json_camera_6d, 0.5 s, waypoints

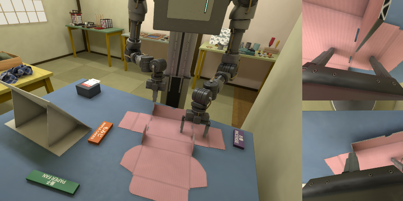R 21 -3 909, -9 90 43, 97 18 -17, 0. L 221 171 801, -10 92 37, 97 18 -17, 110. Base. Camera 586, 6 -83 -55
{"right": {"position": [0.021, -0.003, 0.909], "rotation": [0.234, -0.401, 0.886, 0.968, 0.180, -0.174], "gripper": 0.000}, "left": {"position": [0.221, 0.171, 0.801], "rotation": [0.219, -0.344, 0.913, 0.970, 0.177, -0.166], "gripper": 0.110}, "base": [0.000, 0.000, 0.000]}

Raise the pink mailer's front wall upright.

{"right": {"position": [0.007, 0.029, 0.861], "rotation": [0.231, -0.363, 0.903, 0.967, 0.186, -0.173], "gripper": 0.000}, "left": {"position": [0.222, 0.184, 0.812], "rotation": [0.236, -0.353, 0.905, 0.967, 0.182, -0.181], "gripper": 0.110}, "base": [0.000, 0.000, 0.000]}
